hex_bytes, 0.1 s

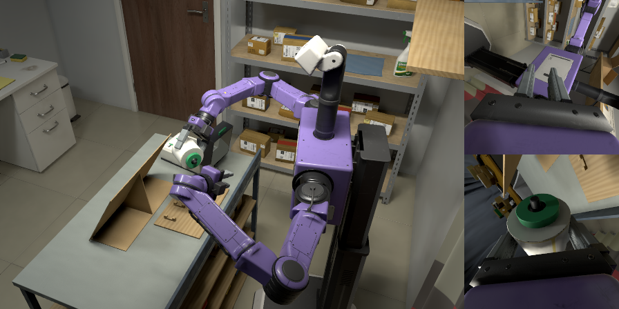R -160 917 1209, -45 60 -67, 56 77 31, 90. L -17 835 962, 48 47 74, 29 -88 37, 28. Base. Camera 1222, 0 61 79, 100 0 0

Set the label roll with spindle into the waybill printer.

8998397817AA86888D275800800800800800800B4A800800800
